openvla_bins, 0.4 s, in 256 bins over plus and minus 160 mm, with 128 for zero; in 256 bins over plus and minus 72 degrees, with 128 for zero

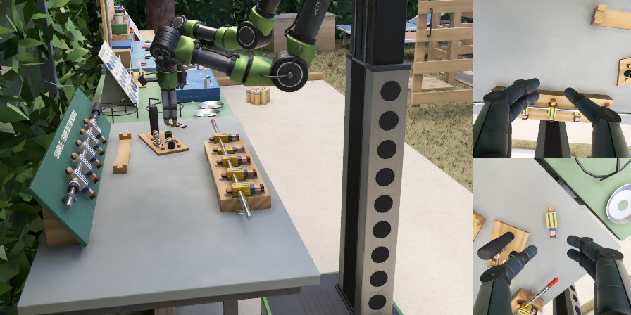R -248 -281 2305, 3 94 35, 59 -30 75, 46, tips 0 -32 146, 12 31 147, -12 31 147. L -197 -122 1724, 2 94 35, -14 -34 93, 38, tips 0 28 145, 12 -27 147, -12 -27 146. Base. Camera 1514, -3 -94 -35

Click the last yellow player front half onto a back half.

129 158 139 128 128 128 92 128 128 128 128 128 128 128 128 128 129 158 139 128 128 128 77 128 128 128 128 128 128 128 128 128 128 128 128
